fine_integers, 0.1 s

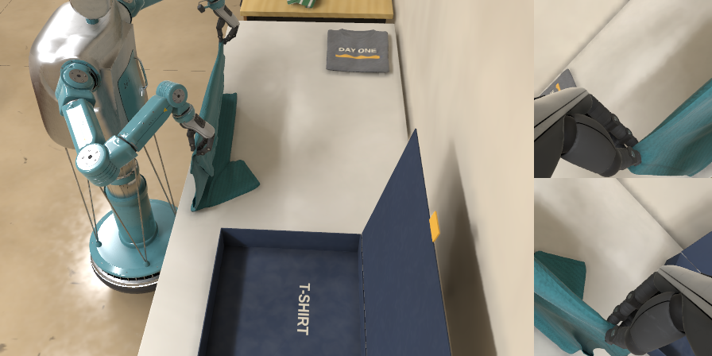R 411 -290 266, -29 0 -96, 96 0 -29, 1, tips 15 35 125, 22 50 126, 4 52 126. L 405 329 265, -29 0 -96, -96 -1 29, 0, tips 16 -35 125, 22 -50 126, 5 -48 126. Base. Camera 778 -1559 1434, -9 70 -71, 100 9 -3
41092,-28981,26589,-20619,-20671,3049,79,1498,3511,12491,2242,5020,12560,382,5160,12579,40488,32873,26515,20746,-20578,-3031,0,1576,-3546,12491,2153,-5013,12560,465,-4800,12565,0,0,0

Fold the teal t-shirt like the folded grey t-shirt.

41763,-28962,25790,-20613,-20675,3056,0,1864,6684,11095,1831,3025,11565,480,4083,11996,41069,32846,25715,20737,-20576,-3040,0,1829,-6643,11157,1887,-2973,11563,511,-3740,11939,1,0,0
